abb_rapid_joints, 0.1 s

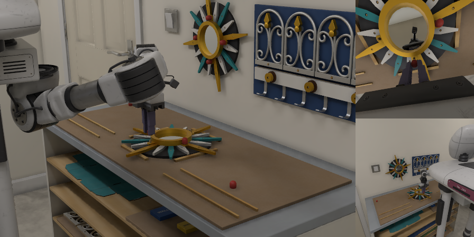R joints 63 107 -78 134 -70 87 63, 570 42 73, 0 0 -100, 15 -99 0, 15. Torso joints 574. Base. Camera 9 -1401 569, 40 87 -29, 91 -42 -3
MoveAbsJ [63.0,106.9,-78.4,133.7,-69.8,86.7,62.9], vmax, fine, tool0;
g_MoveTo 15.4;
Set_torso [574.2];
Set_base [0.0,0.0,0.0];

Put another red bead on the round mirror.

MoveAbsJ [62.9,106.7,-79.2,133.9,-70.5,86.2,63.0], vmax, fine, tool0;
g_MoveTo 0.0;
Set_base [0.1,-0.1,0.0];
